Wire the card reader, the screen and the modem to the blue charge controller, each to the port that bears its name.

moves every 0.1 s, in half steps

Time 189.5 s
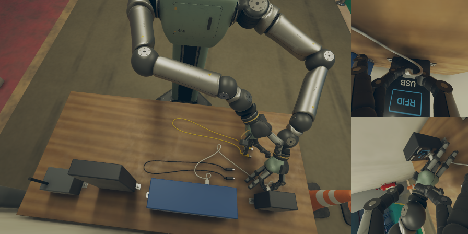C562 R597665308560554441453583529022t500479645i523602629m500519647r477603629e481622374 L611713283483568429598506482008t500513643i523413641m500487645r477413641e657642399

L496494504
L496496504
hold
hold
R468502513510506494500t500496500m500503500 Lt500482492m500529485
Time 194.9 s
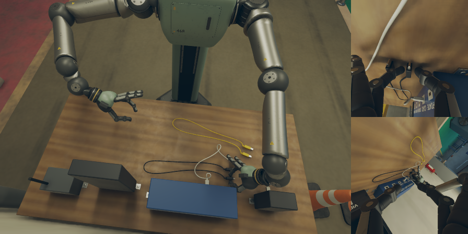C562 R461681355583550475554439558032t500474645i523602629m500524647r477603629e385633449 L574718292459591510489507401018t500519645i523402634m500483647r477402634e595632362

hold
Lt500495500m500505500
Lt500495500m500505500
Lt500495500m500505500
Lt500499499m500502499
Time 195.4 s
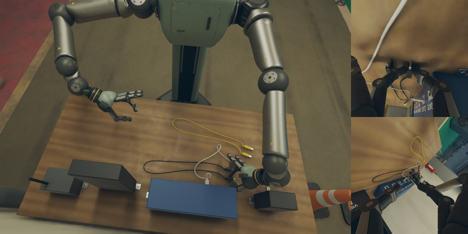C562 R461681355583550475554439558032t500474645i523602629m500524647r477603629e385633449 L574718292459591510489506401008t500514645i523399631m500488647r477399631e595632362

Lt500486493i500501500m500522488r500501500
Lt500473484i500503503m500539472r500503503
Lt500471483i500506505m500541470r500507505
R506498502 L502494506t500478488i500508506m500533479r500508506
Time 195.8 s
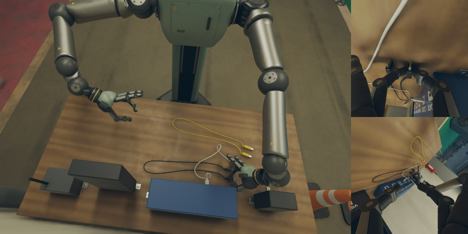C562 R461681355583550475554439558032t500474645i523602629m500524647r477603629e385633449 L574718292459591510489506401004t500512644i523402633m500490646r477402633e595632362

R524498503 L502470518t500484492i500508506m500526486
R542498503500498500500 L503448534t500485493m500525487r500507504e572454506
R550498503 L497442546494504504500t500483492i500505503m500528485r500507504e618458520
R552498503498498500500 L491446550488510506500t500479489i500502501m500533480r500507504e623476535
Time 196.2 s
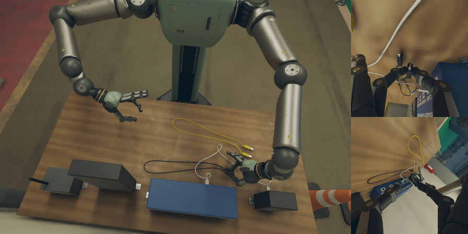C562 R468681355584549476553439559032t500474645i523602629m500524647r477603629e385635447 L573710298458590509489505401005t500512644i523411640m500490646r477412640e612625365

R548500503500498500500 L487450548486512506500t500476486m500537475r500507504
R550500501500496500500 L473456555482516510500t500474485i500503502m500539473r500507504e589506542
R554500499 L459466563474522515500t500477488i500505503m500535478e589530552
R564502501500498500500 L453472571466526517500t500483492m500527485r500504502e589540562
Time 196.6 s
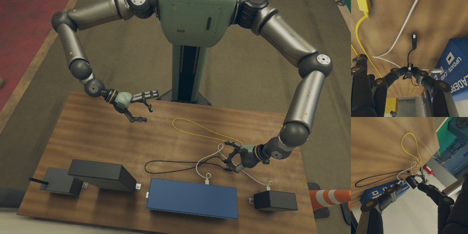C562 R479682355584549478552439560032t500474645i523602629m500524647r477603629e387639441 L568701309453588501477489403004t500512644i523414642m500490646r477419644e635626375

R574500502500496500500e515522460 L450470577460530521500t500480490i500502501m500532480
R582498504 L442468587456534523500t500476487i500501500m500537475r500501500
R582498502500496500500 L438470591454534523500t500473484i500501500m500541470
R580502500500496500500 L438472591454536523500t500470481i500502501m500544465r500501500
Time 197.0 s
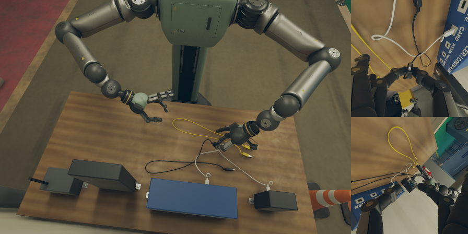C562 R496682355585549481550439562032t500474645i523602629m500524647r477603629e391644432 L555695327439578486460454421004t500512644i523417643m500490646r477422645e652632390

R580502496 L438470587456536523500t500467478i500503501m500547460
R580502494500498500500 L440470587456534523500
R580504492 L452476573464528521500
R578506488 L465482553474522515500t500468479i500503501
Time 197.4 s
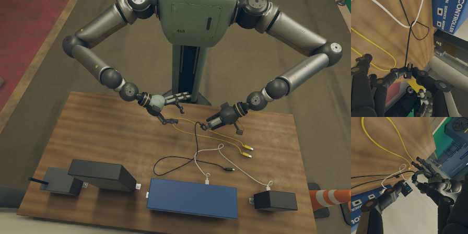C562 R514683354585549482549439562032t500474645i523602629m500524647r477603629e399651419 L542689344424562481453427451003t500511643i523420644m500490646r477423645e659635401

R564504489 L481490528486512508500t500469480m500546462
R544502491 L492496510496504504500t500474485i500505502m500540471r500503501
R524500495 Lt500479489i500507503m500534478r500506502
Lt500485493m500527485r500505502
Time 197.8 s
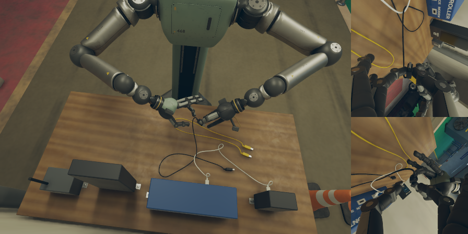C562 R525684351585549482549439562032t500474645i523602629m500524647r477603629e406655412 L540688347420558481453422458004t500512643i523425646m500490646r477425646e660636402

R500498504 Lt500486494i500501501m500525487r500501500
Li500498499m500525486r500498499
hold
Lt500484493i500497499r500497499
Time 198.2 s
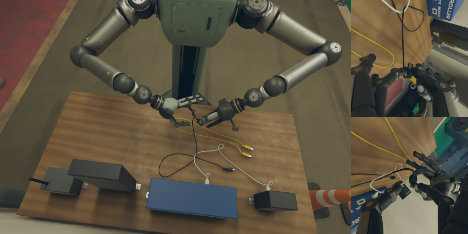C562 R525684351585549482549439562032t500474645i523602629m500524647r477603629e406655412 L540688347420558482453422458005t500513644i523425646m500490646r477426646e660636402

hold
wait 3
R496498502 L498500500
L498500498
hold
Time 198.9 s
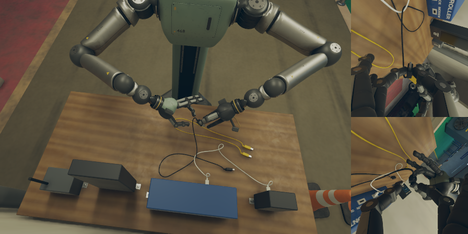C562 R524684351585549482549439562032t500474645i523602629m500524647r477603629e405655412 L540688347420558482453422458005t500513644i523423646m500490646r477424646e660636402

hold
hold
R508502502498498500500
R516504502
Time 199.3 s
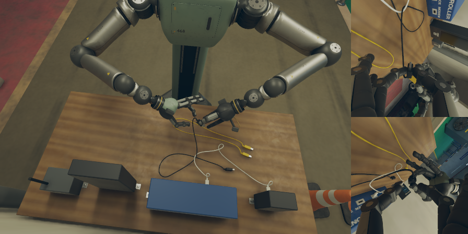C562 R526684351585549482548439563032t500474645i523602629m500524647r477603629e406655412 L540688347420558482453422458005t500513644i523423646m500490646r477424646e660636402

R522504502498498500500 L500498502
R526506501
R528508499500498500500
R526510499500498500500
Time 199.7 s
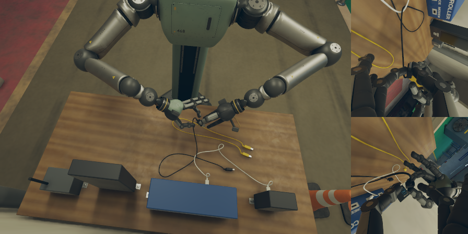C562 R531686351585549483547440564032t500474645i523602629m500524647r477603629e410658409 L540688347420558482453422458005t500513644i523423646m500490646r477424646e660636402

R522510500
R514508500
hold
R500498502
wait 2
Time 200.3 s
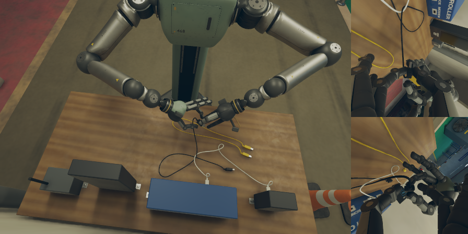C562 R534687351585549483547440564032t500474645i523602629m500524647r477603629e412659407 L540688347420558482453422458005t500513644i523423646m500490646r477424646e660636402

Rt500503500m500496500
Rt500505500m500495500
Rm500495500
Rt500505500m500494500
Rt500505500m500495500
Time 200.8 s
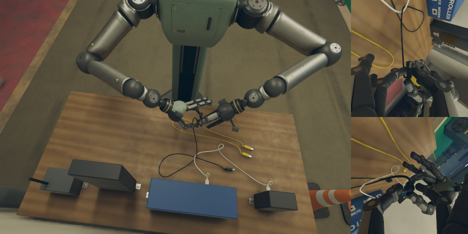C562 R534687351585549483547440564022t500479645i523602629m500519647r477603629e412659407 L540688347420558482453422458005t500513644i523423646m500490646r477424646e660636402

Rt500505500m500495500
Rt500505498m500491496r500499501
Rt500516493i500496504m500474487r500495505
Rt500525487i500494505m500462477r500494505
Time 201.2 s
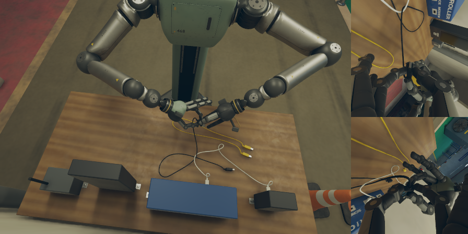C562 R534687351585549483547440564016t500482645i523602630m500515646r477602630e412659407 L540688347420558482453422458005t500513644i523423646m500490646r477424646e660636402

Rt500523489i500494505m500466481r500494505
Rt500523489i500494505r500494505
Ri500494505r500494505
Ri500493505r500493505
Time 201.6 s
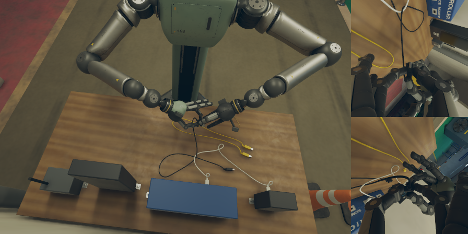C562 R534687351585549483547440564014t500483644i523595636m500515646r477595636e412659407 L540688347420558482453422458005t500513644i523423646m500490646r477424646e660636402

Lt500492497m500513494r500499500
Lt500499500m500501500r500501500
Ri500496502r500496502 Lt500501500m500499500r500501500
Ri500495503r500495503 Lr500501500
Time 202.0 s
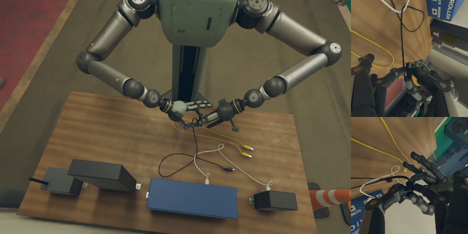C562 R534688351585549483547440564014t500483644i523589640m500515646r477589640e412659407 L540688347420558482453422458008t500514645i523423646m500489647r477424646e660636402

Lt500501499m500500499
Ri500495503r500495503 Lt500501499i500498499m500499499r500497499
Lt500505500i500497498m500495500r500496499
Lt500508500i500486492m500492500r500488494
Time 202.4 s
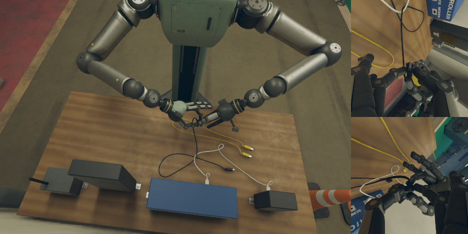C562 R534687351585549483547440564014t500483644i523583643m500515646r477583643e412659407 L540688347420558482453422458011t500516644i523422645m500487646r477422645e660636402

Li500481489r500486492
Lt500504500r500486492
Lt500501501i500487491r500487492
Li500493494r500490493
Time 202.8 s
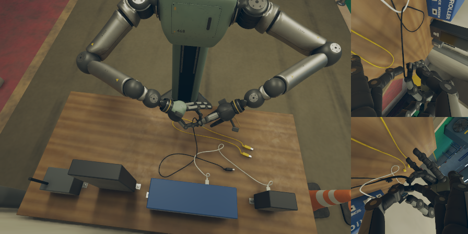C562 R534687351585549483547440564014t500483644i523582644m500515646r477582644e412659407 L540688347420558482453422458024t500522644i523403634m500480646r477406636e660636402

L508492506r500492493
L524480509i500496496
R496500500498504504500 L542464511r500497498
R488502494496512510500 L554452513500500498500r500498498
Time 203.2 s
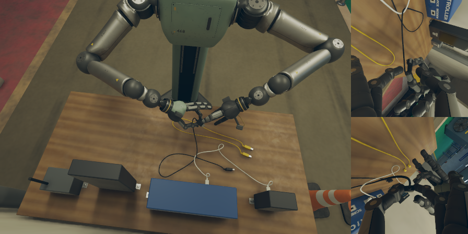C562 R534688350585550482549441564014t500483644i523582644m500515646r477582644e412659407 L545684348420558481454422458024t500522645i523401632m500480646r477402633e663633407

R485506476494524516500e500486492 L556444511498500494500r500496496
R491510452491538524500 L552436505496500492500
R499512436489546530500 L546434493496498488500r500497497
R503512430489546532500 L538434477494496482500
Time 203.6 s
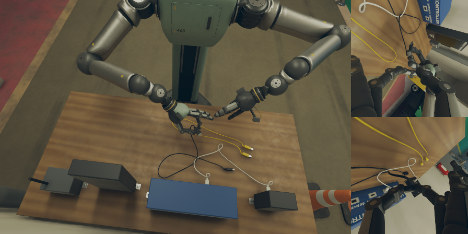C562 R532690340568561459573454552014t500483644i523582644m500515646r477582644e416657401 L557670349424562479449424459024t500522645i523401632m500480646r477398630e668626415

R503514430489546532500 L515450460491496476500
R500512428489548530500 L485474440489496472500
R500512428489548530500 L465494431487496470500
R500514428489548532500 L454504429487494470500e430480399
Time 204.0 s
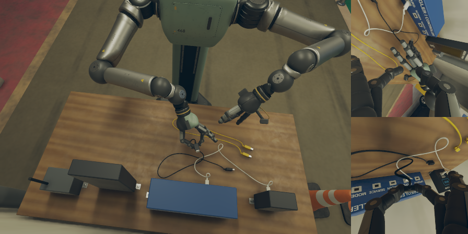C562 R531694323534569436594477525014t500483644i523582644m500515646r477582644e434654388 L556664336438573472437432463024t500522645i523401632m500480646r477398629e660623400

R500522424489544530500e619480445 L455508431487494470500e422474404
R498534416491536524500 L455508431487494472500e414474412
R494540420494524516500 L459508441489494476500
R493540440 L467506457492496480500
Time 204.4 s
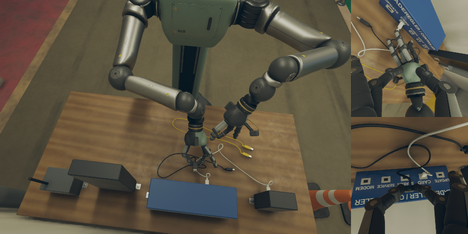C562 R531701305503568427600495499014t500483644i523582644m500515646r477582644e454651379 L548667321455582464425443465024t500522645i523401632m500480646r477398629e643617382

R493526464498502502500 L477502472494498486500
R496510488
hold
hold
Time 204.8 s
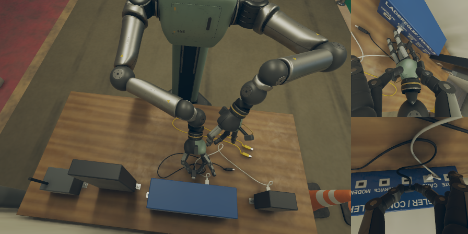C562 R530705300502567426600496498014t500483644i523582644m500515646r477582644e455650379 L545667317461583461422447466024t500522645i523401632m500480646r477398629e638616378

hold
hold
hold
hold
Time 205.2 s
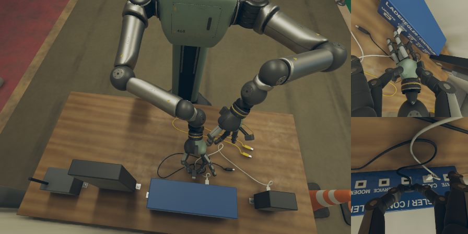C562 R530705300502567426600496499014t500483644i523582644m500515646r477582644e455650379 L545667317461583461422447466024t500522645i523401632m500480646r477398629e638616378

R498498502
R498502502t500531482m500455469
R496510500t500534479m500452464
R496518496500502500500m500452463
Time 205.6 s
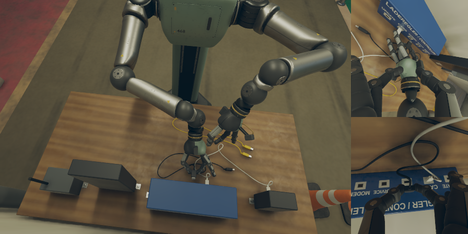C562 R530706299502567426600496498014t500483644i523582644m500515646r477582644e455650379 L545667317461583461422447466024t500522645i523401632m500480646r477398629e638616378

R496524494t500534479
R496526494
R494524492498502500500
R494518488
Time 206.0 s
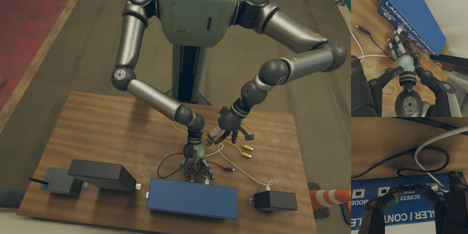C562 R529712297501567426600496497014t500483643i523582644m500515646r477582644e456651379 L545667317461583461422447466024t500522645i523401632m500480646r477398629e638616378

R496508488500500500500
R498500492
R498496498
hold
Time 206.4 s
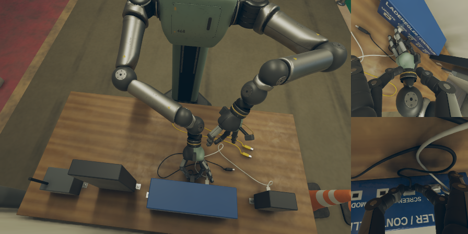C562 R529713295500567426600496497014t500483643i523582644m500515646r477582644e456651379 L545667317461583461422447466024t500522645i523401632m500480646r477398629e638616378

hold
R498498502
hold
R498498500
R498498496
R498498494
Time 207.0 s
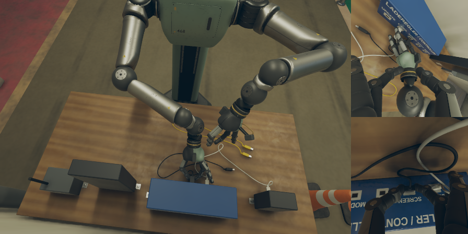C562 R529713294501567426600496497014t500484643i523582644m500515646r477582644e457651379 L545667317461583461422447466024t500522645i523401632m500480646r477398629e638616378

R498498490
R496496488
R496496488
hold
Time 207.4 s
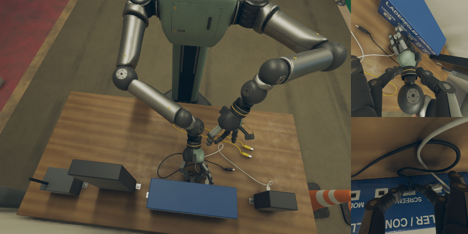C562 R529713293501568426600496497013t500484643i523582644m500515646r477582644e457650379 L545667317461583461422447466024t500522645i523401632m500480646r477398629e638616378

R496496490
hold
hold
hold
R494494488
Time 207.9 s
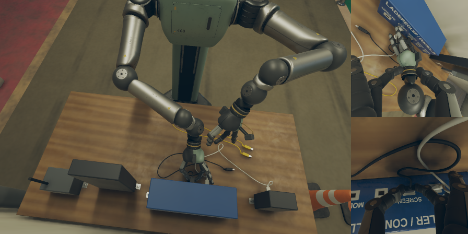C562 R529713293501568426600496497013t500484643i523582644m500515646r477582644e457650379 L545667317461583461422447466024t500522645i523401632m500480646r477398629e638616378

R494494482
R492494480
R492492478
R492494478
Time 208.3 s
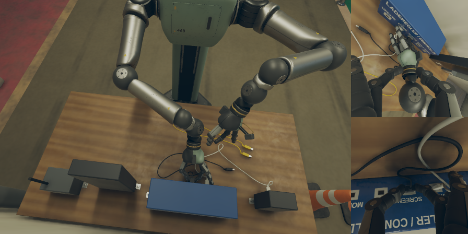C562 R528713292501568427600496498013t500484643i523582644m500515646r477582644e458650378 L545667318461583461422447466024t500522645i523401632m500480646r477398629e638616378

hold
hold
hold
R494494490
R496494496
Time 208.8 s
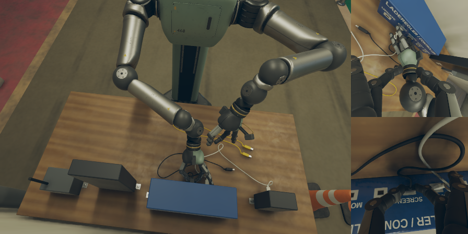C562 R528713292501568427600496498013t500484643i523582644m500515646r477582644e458650378 L545667317461583461422447466024t500522645i523401632m500480646r477398629e638616378

R498496502
R498496506
R498496506
Rt500533480m500451462
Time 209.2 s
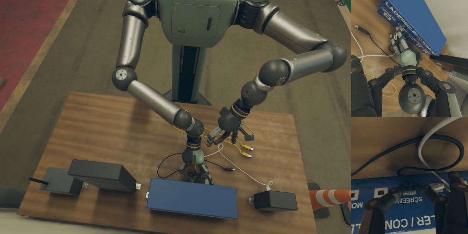C562 R528713292501567426600496497013t500484643i523582644m500515646r477582644e457650378 L545667317461583461422447466024t500522645i523401632m500480646r477398629e638616378

hold
hold
Rt500526486m500460474 L506508500506494502500t500498500
Rt500509496m500484494 L516518494512486504500t500497499m500502500
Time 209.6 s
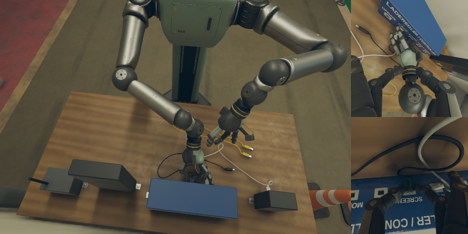C562 R528713292501567426600496497014t500484643i523582644m500515646r477582644e457650378 L546668317461584462423447463024t500522645i523401632m500480646r477398629e638616378

Rt500499500m500499500 L524528491518480504500t500491497i500498499m500512497r500502502
R498494508m500500501 L528534491522478506500t500499500i500496497m500502501r500500501
R499480526m500500499e496496500 L530536487524476505500t500495498i500498498m500506498r500501502
R497466548t500500499m500500499e482498502 L530534487524476505500t500503501i500498498m500496502r500499499
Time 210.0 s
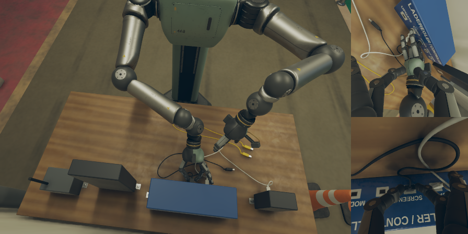C562 R528711294501567426600496497018t500482644i523582644m500518647r477582644e456650379 L552675314463588469433452443014t500517644i523399631m500485646r477398629e639619378

R481454568502494496500t500498500m500501499 L530534489522476506500i500498498
R458452579504486490500t500494501i500508495m500507500r500508495 L532536489522476506500
R432458573506478484500i500512493r500512493 L530536487524476503500r500496497e492502492
R413466570508474478500t500495501i500512492r500512492 L530536487524476503500m500499500e490496492
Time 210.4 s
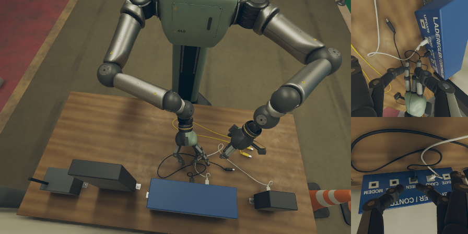C562 R521702310513568428599489507025t500479644i523588640m500521646r477588640e437650384 L560684311464591479447462424019t500519645i523400631m500483647r477400632e638621377

R407470566507472476500t500496501i500511492r500511492 L528534485522476506500i500497497r500497497e492502492
R407470568507470476500i500509493r500509493 L532536487522476506500
R409468568508468478500i500508494r500508494 L534536489522476506500
R409468568508468478500 L534536489524476505500
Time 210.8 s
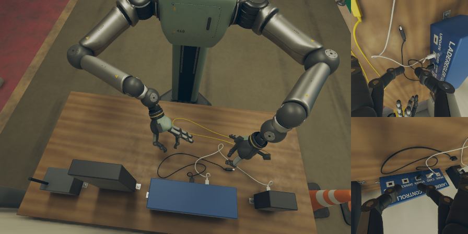C562 R501695324539568438592472527030t500475645i523600631m500523646r477600631e406646406 L566692308463592488464474410019t500519645i523400631m500482647r477397629e637623377

R409468566507468476500i500502498r500502498 L532536487524476505500e478508482
R409470566507468476500i500502498r500502498 L532538485522476506500e478500484
R409468566507468476500 L532536485522476506500
R407468568507468476500i500503497r500503497 L534534487522476506500
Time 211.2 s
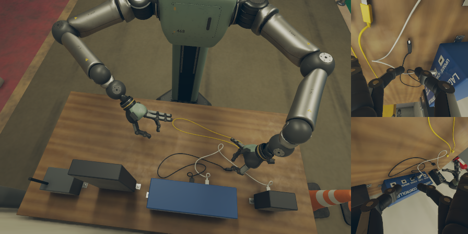C562 R482689339563562453577455545031t500475645i523600631m500523646r477600631e390638432 L574700305460592498483490402019t500519645i523400631m500482647r477397629e632624374

R411470566505470476500 L526528491518482504500
R413470564505470476500 L520522496512486502500
R429476552506476480500 L510510498
R449482537504482486500 L504502500502498500500
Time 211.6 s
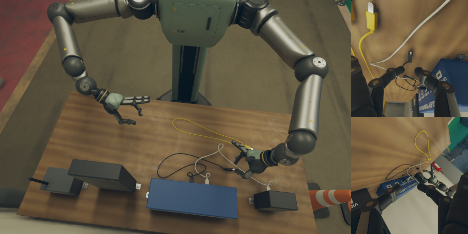C562 R465683353580552471559442556031t500475645i523600631m500523646r477600631e385631448 L578705303458591503493500400019t500519645i523400631m500482647r477397629e629626372

R474490521502490492500 L502498502
R492496506
hold
R502498502
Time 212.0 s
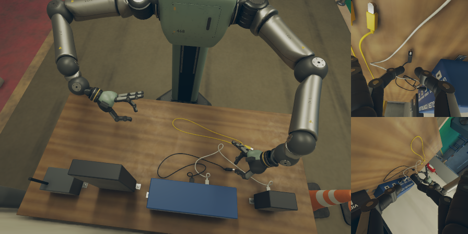C562 R461682355583550475554439558031t500475645i523600631m500523646r477600631e384630449 L578705303458591503494500400019t500519645i523400631m500482647r477397629e628626372

hold
hold
R502498502
L502500502
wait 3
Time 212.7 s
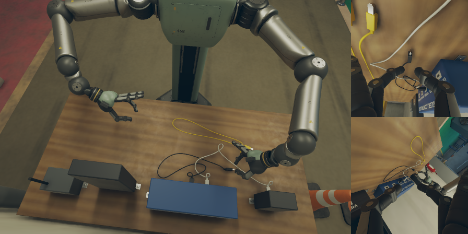C562 R461682355583550475554439558031t500475645i523600631m500523646r477600631e384630449 L578705303458591503493500400019t500519645i523400631m500482647r477397629e628626371

L498508504
L494518504
L490528502500502500500
L488534502
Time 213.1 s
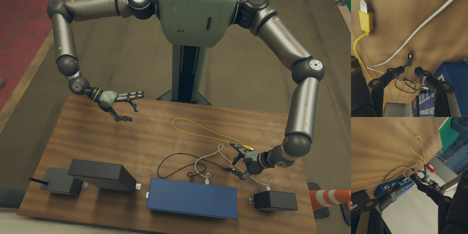C562 R461682355583550475554439558031t500475645i523600631m500523646r477600631e384630449 L576710303458591504492500400019t500519645i523400631m500482647r477397629e627628371

L488538504
L492536504
L496530504
L500520502
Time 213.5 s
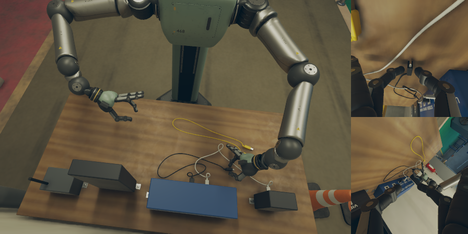C562 R461682355583550475554439558031t500475645i523600631m500523646r477600631e384630449 L575718303458591504492500400019t500519645i523400631m500482647r477397629e625632370

L502510502
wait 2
Lt500499500i500498498m500502500
Lt500495500m500505500
Lm500505500
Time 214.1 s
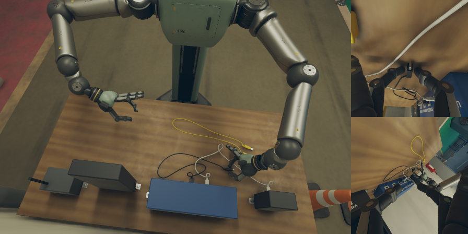C562 R461682355583550475554439558031t500475645i523600631m500523646r477600631e384630449 L575719303458591503493500400017t500519645i523400632m500484647r477397629e624633370

Lm500505500
Lt500495500m500506500
Lt500495500m500505500
Lt500499500m500502499
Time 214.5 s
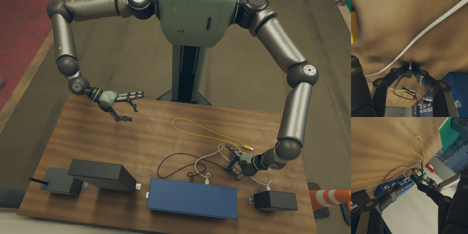C562 R461682355583550475554439558031t500475645i523600631m500523646r477600631e384630449 L575719303458591503493500400008t500514645i523400632m500488648r477397629e624633370

Lt500487494i500499499m500522489r500503503
Lt500474485i500501501m500540472r500506505
Lt500465476i500505504m500549458
R506498502 L500494504i500506505m500547459r500506505
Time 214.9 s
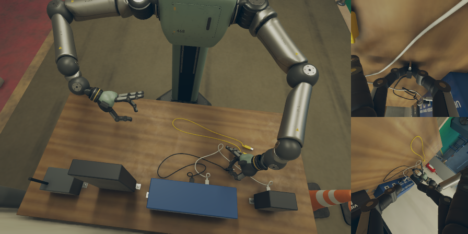C562 R461682355583550475554439558031t500475645i523600631m500523646r477600631e384630449 L575719303458591503493500400004t500512644i523404635m500490646r477403633e624633370

R520498504500498500500 L502470514i500507505m500548458r500506505
R536498505500496500500 L501442526498502502500t500467478i500506504r500507505e536470515
R552498507500496500500 L483430544488510506500r500507505
R562500505500496500500 L459428561478518510500i500505503r500506504
